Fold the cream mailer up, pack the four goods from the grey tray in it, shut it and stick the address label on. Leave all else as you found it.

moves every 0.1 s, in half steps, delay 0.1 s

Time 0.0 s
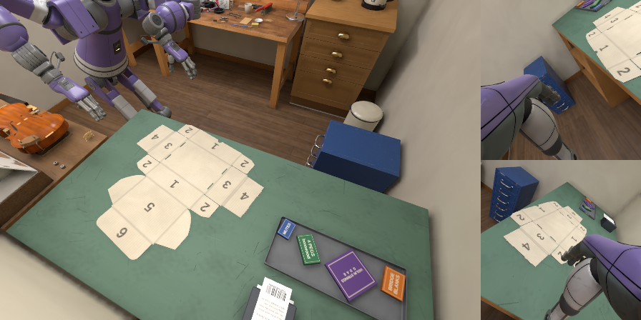C553 R358642418500600500591500459096t515488623i521606624m504606625r487607622e288547459 L432649492500600500409500541096t515512623i521394624m504394625r487393622e440607572

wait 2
B501502498
B502504496
B503505494
B504507492
B506509489
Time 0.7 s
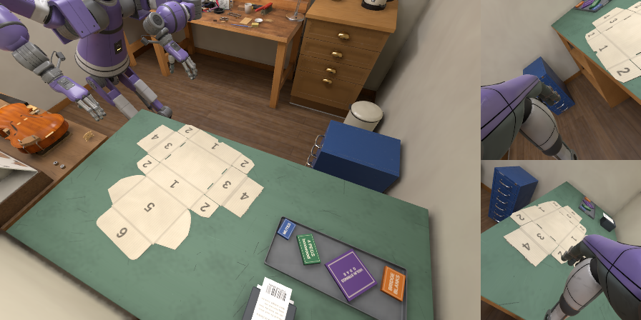C553 R357642418500600500591500458096t515488623i521606624m504606625r487607622e288547460 L433649492500600500409500542096t515512623i521394624m504394625r487393622e441607571

B507511487
B507512486
B508514484
B509515482
B511517480
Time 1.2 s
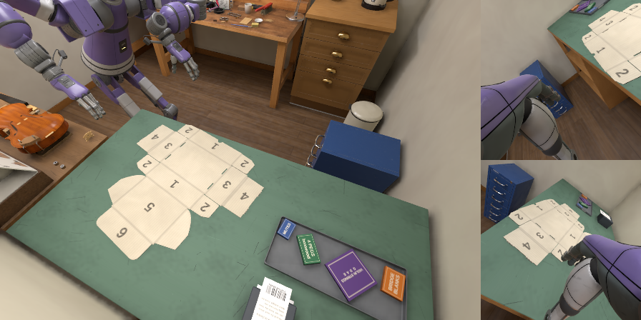C553 R356642421500600500588500453096t515488623i521606624m504606625r487607622e290548466 L435649490500600500412500547096t515512623i521394624m504394625r487393622e448607570

B512519478
B513521476
B514522474
B514523473
B515525470
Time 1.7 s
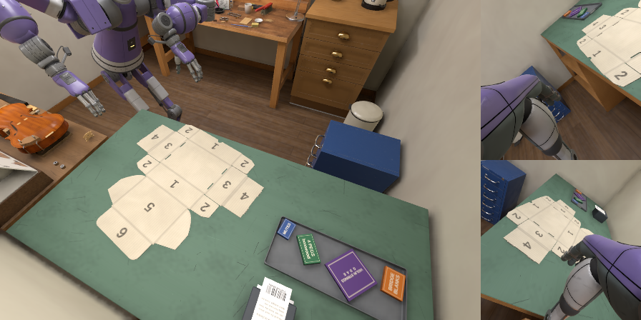C553 R355642426500600500584500446096t515488623i521606624m504606625r487607622e292548476 L440649488500600500416500554096t515512623i521394624m504394625r487393622e459606566

B516526469
B517527468
B518529467
B519530465
B520531463
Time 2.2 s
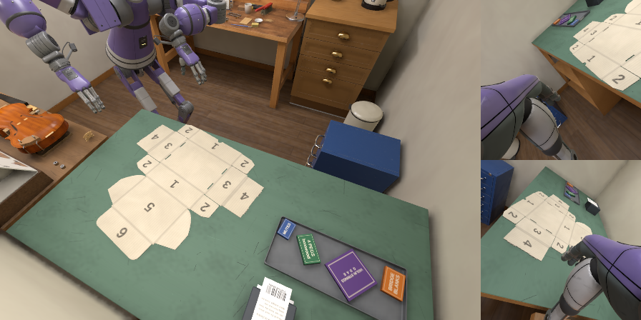C553 R354643432500600500577500436096t515488623i521606624m504606625r487607622e298548489 L446649484500600500423500564096t515512623i521394624m504394625r487393622e473606560

B521533461
B521533461
B522535459
B523535459
B523536457
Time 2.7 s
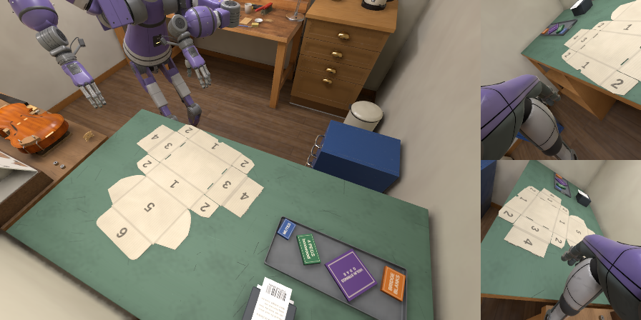C553 R354642440500600500568500427096t515488623i521606624m504606625r487607622e306548505 L452649479500600500432500573096t515512623i521394624m504394625r487393622e490606550

B524537456
B524538456
B525539454
B525538454
B525539454
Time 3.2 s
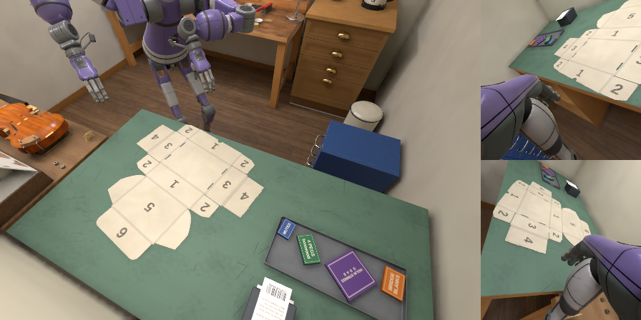C553 R356642450500600500554500416096t515488623i521606624m504606625r487607622e319548521 L459649472500600500446500584096t515512623i521394624m504394625r487393622e507606536

B526540453
B527541451
B527540452
B527541451
B527542451
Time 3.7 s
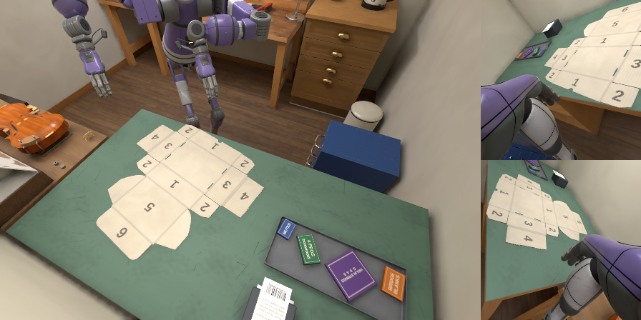C553 R359642459500600500538500408096t515488623i521606624m504606625r487607622e335548535 L464649462500600500461500592096t515512623i521394624m504394625r487393622e523606517

B526541451
B526541451
B527541450
B527541451
B527542451
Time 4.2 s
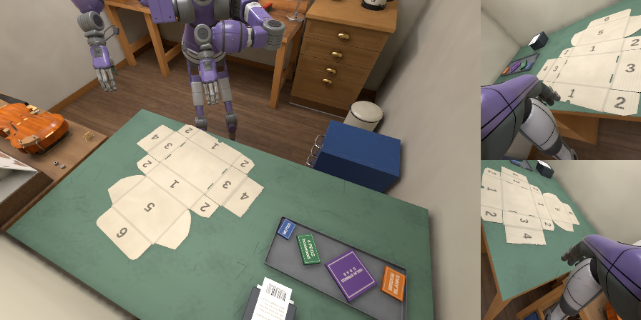C553 R364642468500600500521500402096t515488623i521606624m504606625r487607622e353548547 L468649453500600500479500598096t515512623i521394624m504394625r487393622e535606496

B527542451
B526540453
B526540452
B525539453
B525539453
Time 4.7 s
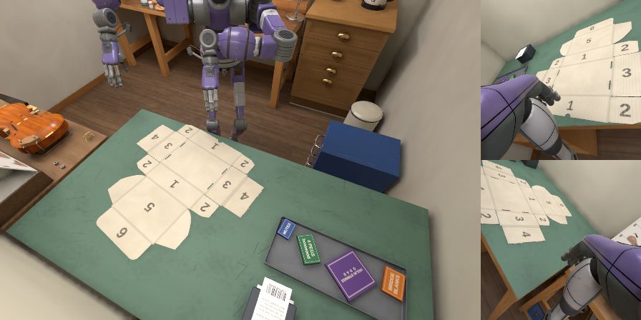C553 R370642476500600500504500400096t515488623i521606624m504606625r487607622e374548556 L470649442500600500496500600096t515512623i521394624m504394625r487393622e544606473

B525539454
B525538455
B524537456
B524537457
B523536458
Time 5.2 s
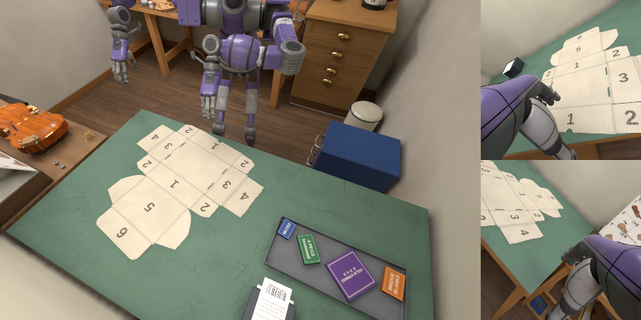C553 R377642482500600500487500401096t515488623i521606624m504606625r487607622e395548560 L470649432500600500513500599096t515512623i521394624m504394625r487393622e548606450

B522535458
B521533460
B521532462
B520531463
B519531463
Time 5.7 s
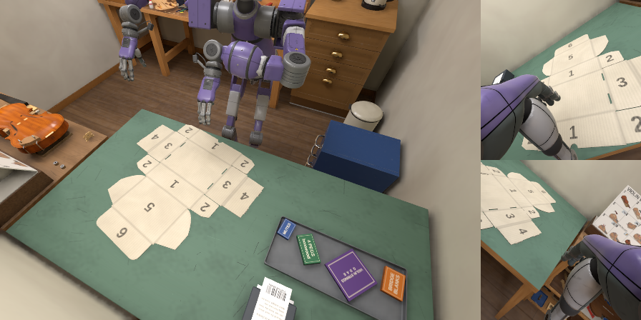C553 R384642486500600500473500404096t515488623i521606624m504606625r487607622e413548561 L469649424500600500527500596096t515512623i521394624m504394625r487393622e549606429

B518530466
B518529467
B517527468
B516525471
B515524472
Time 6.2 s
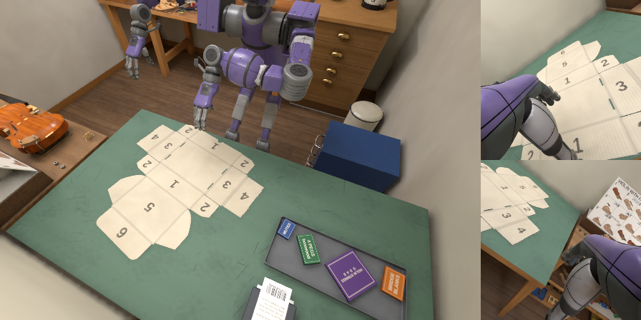C553 R391642489500600500461500408096t515488623i521606624m504606625r487607622e429548560 L467649416500600500539500592096t515512623i521394624m504394625r487393622e547606412

B514522474
B513521474
B512519477
B511518479
B510517481
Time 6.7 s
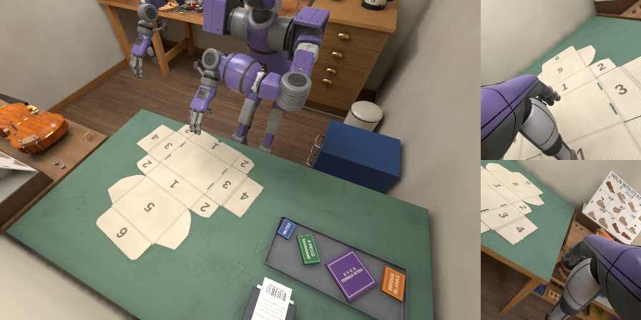C553 R396642491500600500453500412096t515488623i521606624m504606625r487607622e441548558 L465649411500600500547500588096t515512623i521394624m504394625r487393622e544607399

B509515483
B508513485
B507511487
B506510489
B505508491
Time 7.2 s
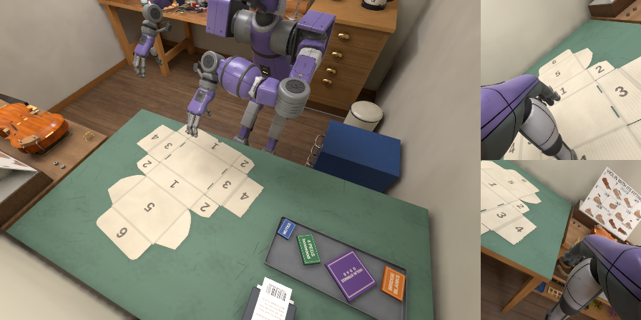C553 R399643491500600500448500415096t515488623i521606624m504606625r487607622e448548555 L463649408500600500552500585096t515512623i521394624m504394625r487393622e541607391

B503506493
B502504495
B501503497
hold
hold
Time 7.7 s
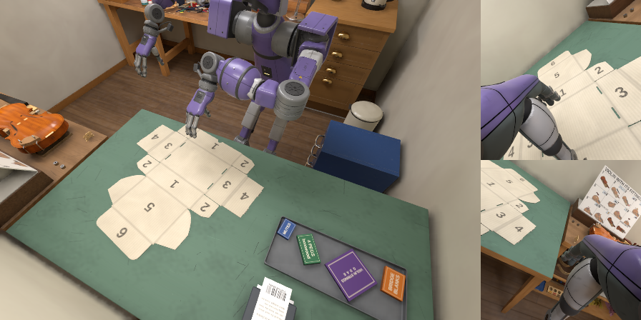C553 R400643492500600500446500416096t515488623i521606624m504606625r487607622e451547554 L463649407500600500554500584096t515512623i521394624m504394625r487393622e540607388

hold
hold
B499501500
B495506498
B491512496
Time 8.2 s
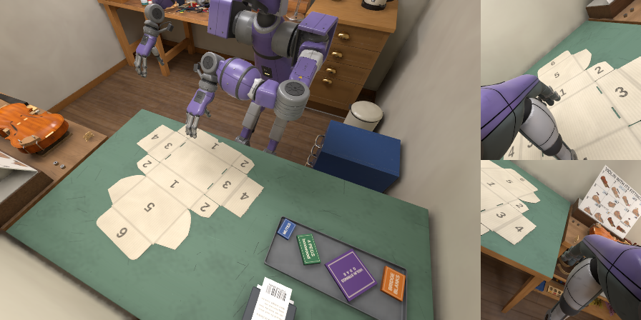C553 R400643492500600500446500416096t515488623i521606624m504606625r487607622e451547554 L463649407500600500554500584096t515512623i521394624m504394625r487393622e541607388

B489515494
B491511496
hold
hold
hold
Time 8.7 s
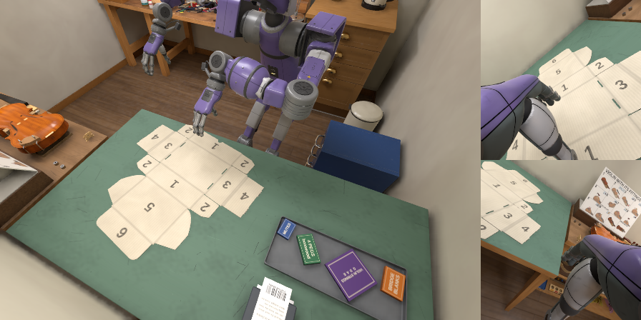C553 R407642494500600500445500417096t515488623i521606624m504606625r487607622e459547556 L469649409500600500555500584096t515512623i521394624m504394625r487393622e546607389

hold
hold
hold
hold
hold
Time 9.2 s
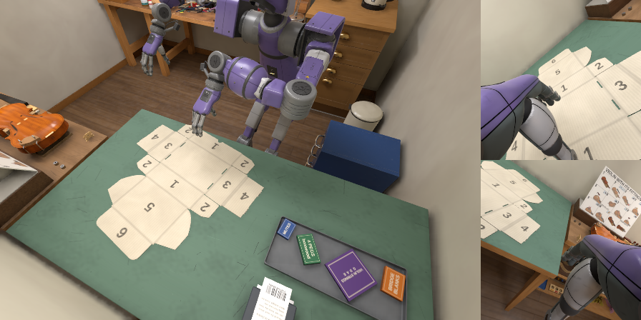C553 R407642494500600500445500417096t515488623i521606624m504606625r487607622e458547556 L468649409500600500555500584096t515512623i521394624m504394625r487393622e546607389

Li499500500m500507500r500502500
Li497500500m500533494r500520501
Li495500500m501556473r501552487
Li495500500m502552457r502563457
Lm502529460r502544447
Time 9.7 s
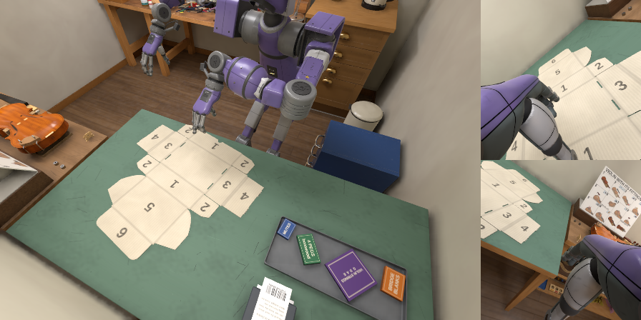C553 R407642494500600500445500417096t515488623i521606624m504606625r487607622e458547556 L468649409500600500555500584080t515512623i517395624m505439611r488430617e546607389

Lm501509477r502516459
Lm501503491r501502485
Lm500501494r500500494
hold
hold
